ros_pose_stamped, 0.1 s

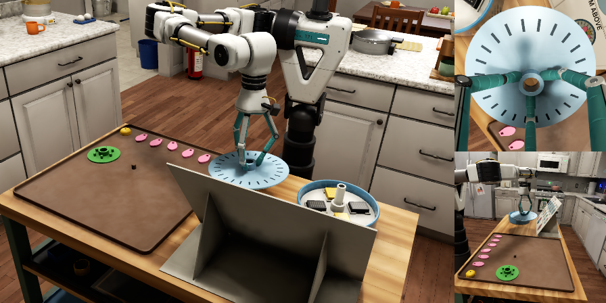R 544 -10 150, 6 5 -100, 50 -86 -1, 31, tips 0 -20 198, 19 12 199, -19 12 199. Base. Camera 1444 299 728, -80 -33 -50, -41 91 5
pose: {position: {x: 0.5436, y: -0.0103, z: 0.1502}, orientation: {x: -0.965, y: -0.260, z: -0.037, w: 0.018}}
gripper: {position: 0.0307}
thumb: {thumb_x: 0.0000, thumb_y: -0.0201, thumb_z: 0.1982}
index: {index_x: 0.0193, index_y: 0.0117, index_z: 0.1990}
middle: {middle_x: -0.0192, middle_y: 0.0119, middle_z: 0.1991}
base: {forward: 0.0000, left: 0.0000, turn_left: 0.000}

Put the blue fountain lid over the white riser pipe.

pose: {position: {x: 0.5356, y: 0.0749, z: 0.1707}, orientation: {x: -0.964, y: -0.259, z: -0.050, w: 0.028}}
gripper: {position: 0.0160}
thumb: {thumb_x: 0.0000, thumb_y: 0.0049, thumb_z: 0.1892}
index: {index_x: -0.0143, index_y: -0.0086, index_z: 0.1834}
middle: {middle_x: 0.0156, middle_y: -0.0084, middle_z: 0.1831}
base: {forward: 0.0001, left: -0.0001, turn_left: 0.000}
